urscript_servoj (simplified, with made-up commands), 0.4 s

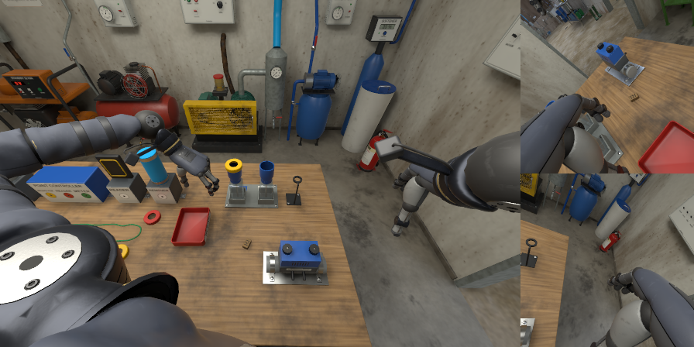R joints 111 40 -93 130 -108 88 -89, 445 -95 347, 0 0 -100, 100 0 0, 96, tips 15 -12 123, 21 106 124, 4 106 125, -13 107 122, -28 104 102. L joints 74 93 -86 107 124 -65 -77, 378 394 194, 0 0 -100, -19 98 0, 77, tips 15 -1 125, 23 -93 126, 6 -93 125, -10 -40 66, -21 -39 59. Torso joints 775. Base. Camera 121 38 668, 61 33 -72, 47 -88 0
right: servoj([1.9304, 0.6930, -1.6246, 2.2734, -1.8908, 1.5340, -1.5492])
right: rq_move(0)
right: set_thumb([0.015, -0.012, 0.123])
right: set_index([0.021, 0.106, 0.124])
right: set_middle([0.004, 0.106, 0.125])
right: set_ring([-0.013, 0.107, 0.122])
right: set_little([-0.028, 0.104, 0.102])
left: servoj([1.2871, 1.6168, -1.5068, 1.8635, 2.1620, -1.1356, -1.3394])
left: rq_move(51)
left: set_thumb([0.015, -0.001, 0.125])
left: set_index([0.023, -0.093, 0.126])
left: set_middle([0.006, -0.093, 0.125])
left: set_ring([-0.010, -0.040, 0.066])
left: set_little([-0.021, -0.039, 0.059])
set_torso([0.775])
set_base([0.000, 0.000, 0.0000])

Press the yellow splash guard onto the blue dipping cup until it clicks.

right: servoj([1.9302, 0.6930, -1.6253, 2.2745, -1.8924, 1.5343, -1.5482])
left: servoj([1.2794, 1.8753, -1.6795, 1.9571, 2.1883, -0.9100, -1.3357])
left: set_ring([-0.010, -0.040, 0.065])
set_base([0.000, 0.000, 0.0001])
